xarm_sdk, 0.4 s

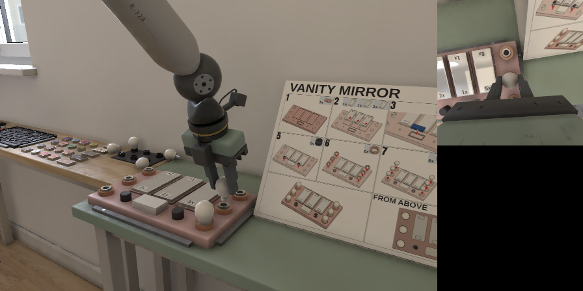R 573 181 800, 22 23 -95, 72 -70 0, 33. Base. Camera 489 -390 1061, 12 95 -30, 99 -13 -1
arm.set_servo_cartesian([572.5, 180.7, 800.1, -179.8, -18.3, 45.9])
arm.set_gripper_position(257)
base.move(0.0, 0.0, 0.0)

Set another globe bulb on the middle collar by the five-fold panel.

arm.set_servo_cartesian([572.1, 180.6, 796.1, -179.7, -18.3, 45.7])
arm.set_gripper_position(215)
base.move(-0.1, 0.0, 0.0)
